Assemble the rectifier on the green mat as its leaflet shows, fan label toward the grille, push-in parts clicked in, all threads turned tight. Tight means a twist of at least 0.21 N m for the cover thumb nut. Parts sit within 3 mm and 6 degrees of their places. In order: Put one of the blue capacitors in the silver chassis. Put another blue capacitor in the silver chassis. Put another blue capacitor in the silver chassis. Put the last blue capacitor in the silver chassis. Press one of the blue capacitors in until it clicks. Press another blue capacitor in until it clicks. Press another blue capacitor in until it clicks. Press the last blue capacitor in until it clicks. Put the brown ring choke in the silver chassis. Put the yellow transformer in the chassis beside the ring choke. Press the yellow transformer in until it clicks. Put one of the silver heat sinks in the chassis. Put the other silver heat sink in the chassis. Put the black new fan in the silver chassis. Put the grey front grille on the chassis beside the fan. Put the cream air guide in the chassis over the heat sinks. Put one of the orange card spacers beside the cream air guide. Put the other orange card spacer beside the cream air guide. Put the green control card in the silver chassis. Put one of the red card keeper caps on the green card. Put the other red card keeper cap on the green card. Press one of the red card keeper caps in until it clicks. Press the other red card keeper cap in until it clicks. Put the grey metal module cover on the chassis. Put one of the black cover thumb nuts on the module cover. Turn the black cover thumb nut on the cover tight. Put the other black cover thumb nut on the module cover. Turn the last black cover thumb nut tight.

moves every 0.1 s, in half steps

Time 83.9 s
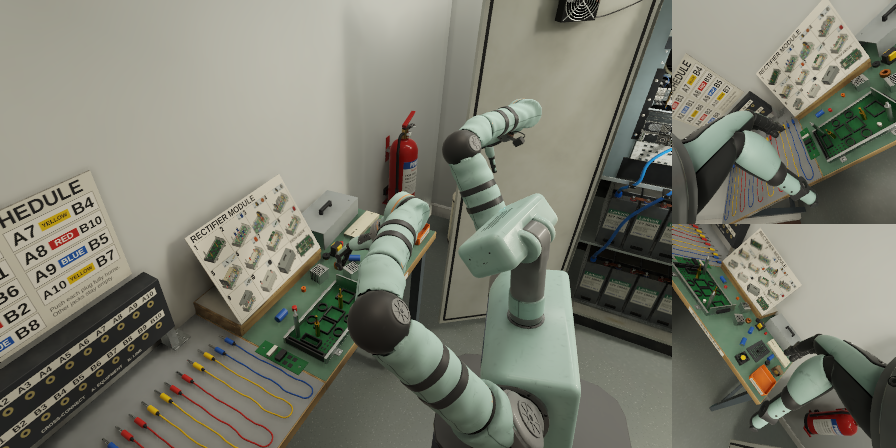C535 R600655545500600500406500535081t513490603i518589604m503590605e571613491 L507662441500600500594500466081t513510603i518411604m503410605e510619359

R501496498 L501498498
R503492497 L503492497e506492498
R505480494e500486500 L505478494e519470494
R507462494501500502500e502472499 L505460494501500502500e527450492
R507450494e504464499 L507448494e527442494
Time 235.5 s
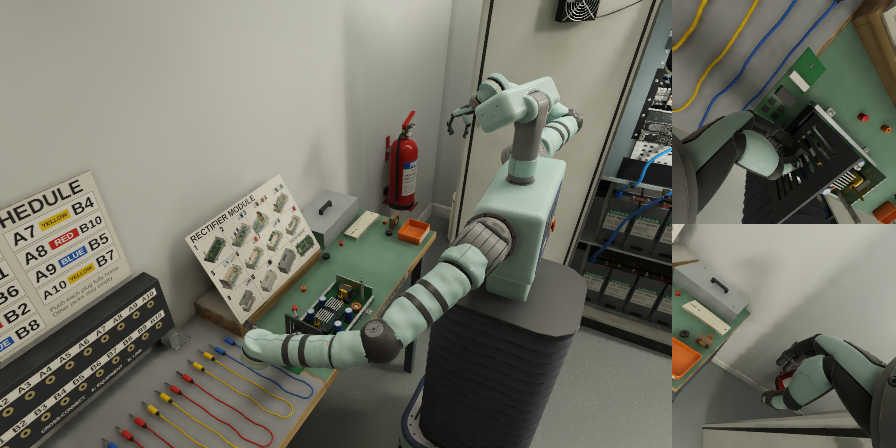C535 R602656614500600500426500567039t513514605i520564606m505565605e687642596 L465729447552519583510402517007t513472604i521453605m506453605e515676399

L500500500504502493500
L501502502507502488500
L499500504508502498500e498520515
L497498503507502510500e508518500
L500502500505500509500
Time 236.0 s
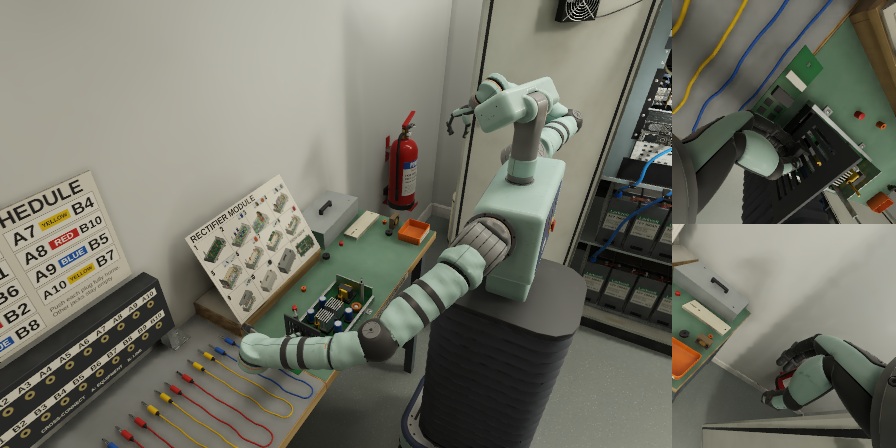C535 R601656614500600500426500567039t513514605i520564606m505565605e687642596 L464730447554514583509401511007t513472604i521453605m506453605e514680403

L504504499
L508504498
L510502497
L509500495
L507498496499500498500
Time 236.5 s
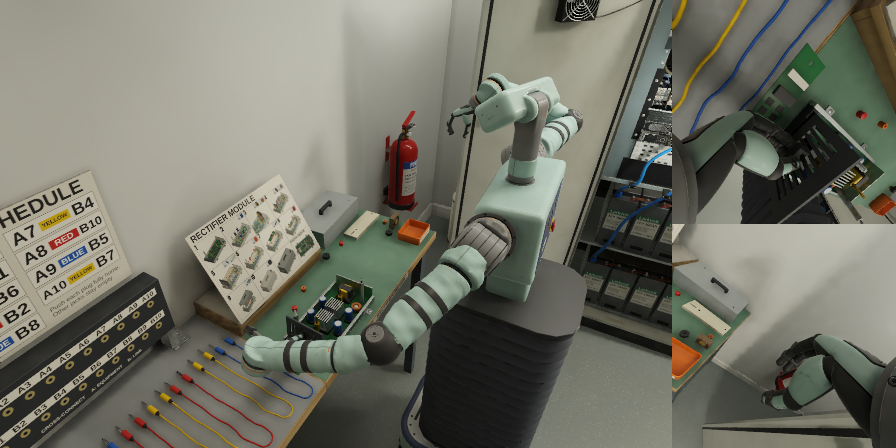C535 R602656614500600500426500567039t513514605i520564606m505565605e687642596 L465731447553514583510401510007t513472604i521453605m506453605e515681401

L504500499496500495500
L498502501495500491500
L497506503496500493500
L499508502497500497500
L500512500e496514516
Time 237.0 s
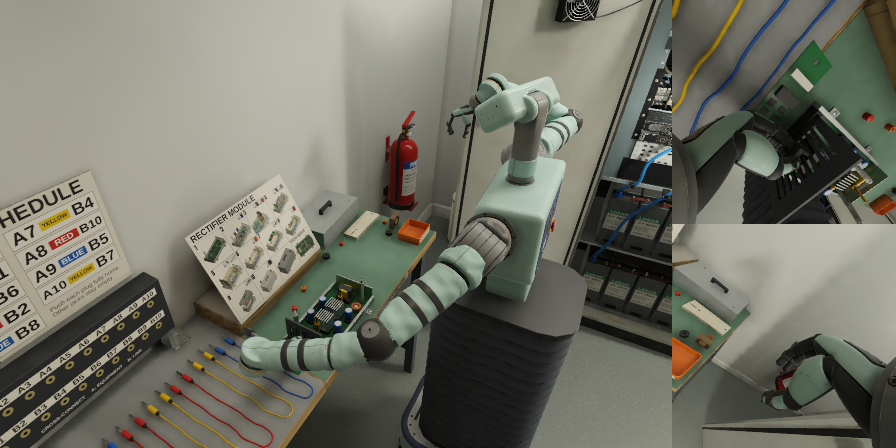C535 R602656614500600500426500567039t513514605i520564606m505565605e687642596 L465733447554514583505401513007t513473604i521453605m506453605e513681405

L502514499e498520515
L502512499
L502510501
L502504499
hold
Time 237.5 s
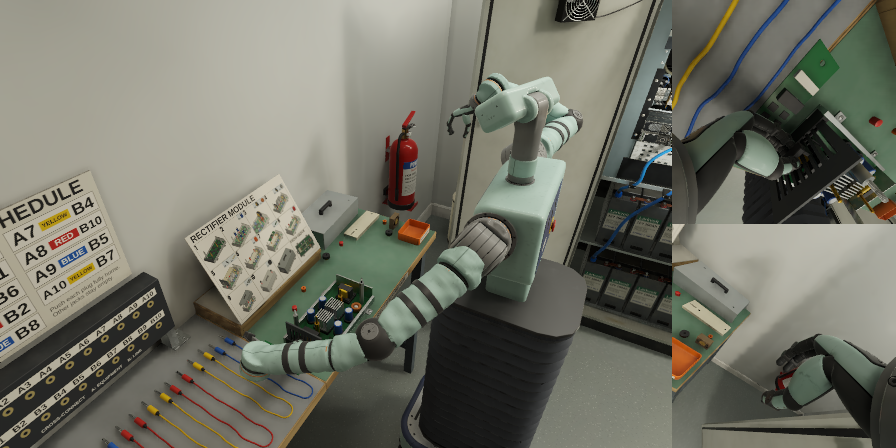C535 R602656614500600500426500567039t513514605i520564606m505565605e687642596 L465737447554514583504401514007t513473604i521453605m506453605e513684408

hold
Lt502487496i498506498m499506497
Lt501495499i499502499m500502499
Lt500501500i500499500m500499500
Lt500501500m500499500
Lt500501500i500498500m500498500
Lt500502500i500498500m500498500
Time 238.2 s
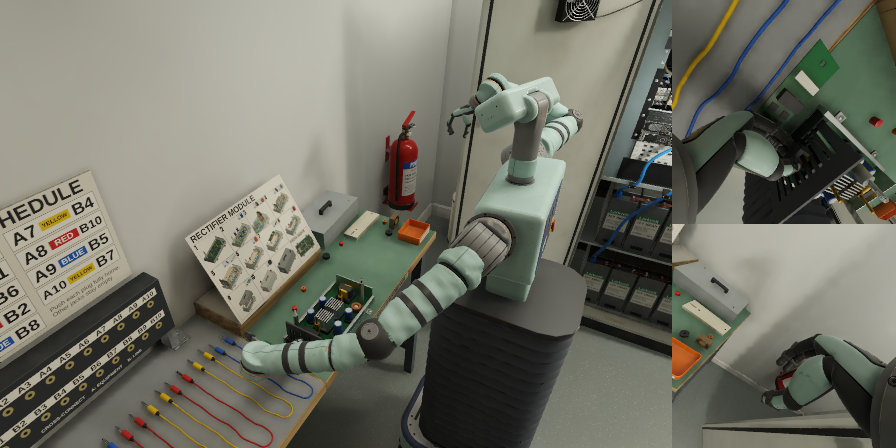C535 R602656614500600500426500567039t513514605i520564606m505565605e687642596 L465737447554514583505401514011t513475605i521452605m506451605e513684408

Lt500505500i500493500m500493500
Lt500506499i500492500m500492500
Lt500503499
Lt500501500
L501494498i500498500
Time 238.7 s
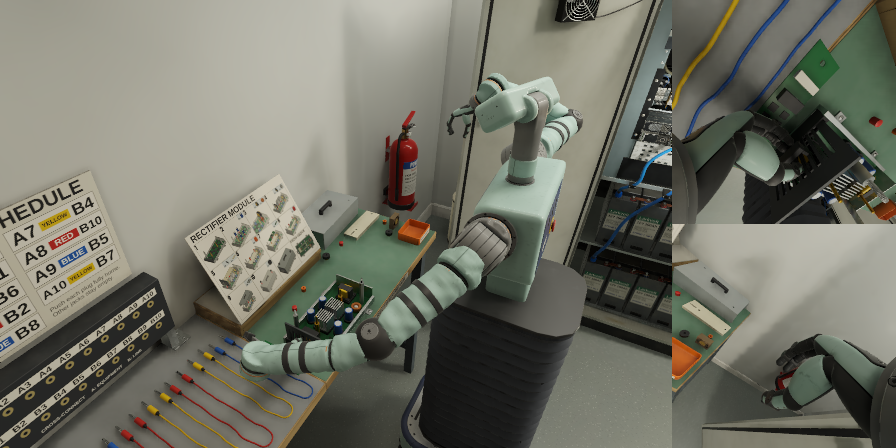C535 R602656614500600500426500567039t513514605i520564606m505565605e687642596 L465737447554514583505401514025t513480604i521443605m506443605e513684408

L496480485
L495460468t500499500
L511432459e519476451
L532408459e538464422
L544396464
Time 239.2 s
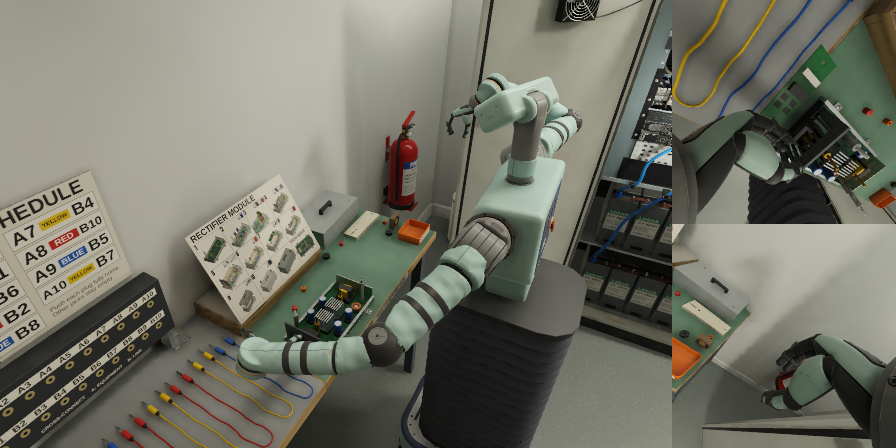C535 R601656614500600500426500567039t513514605i520564606m505565605e687642596 L467724439554515583505401514025t513479604i521442605m506442605e517678397

L540396474
L504416501e500468485
L462444526e466510539
L449484534e455524559
L458514529
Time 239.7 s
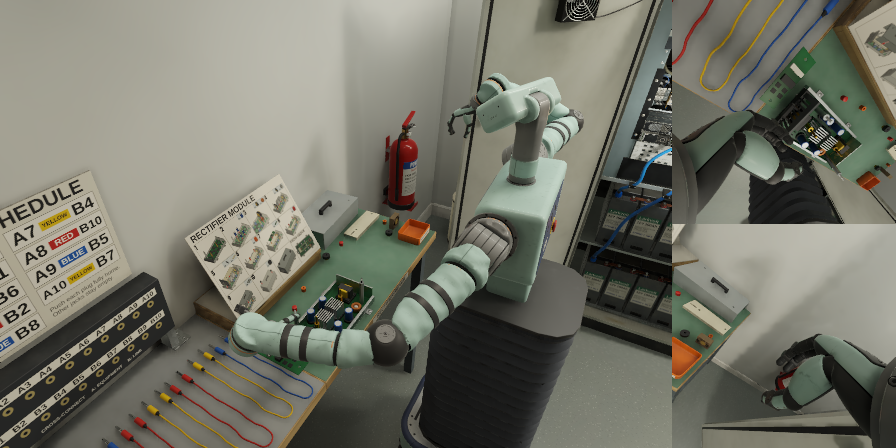C535 R602656614500600500426500567039t513514605i520564606m505565605e687642596 L465706440554514583505401514025t513479604i521442605m506442605e516673396

L480516516
L497504503500500500500
hold
hold
hold
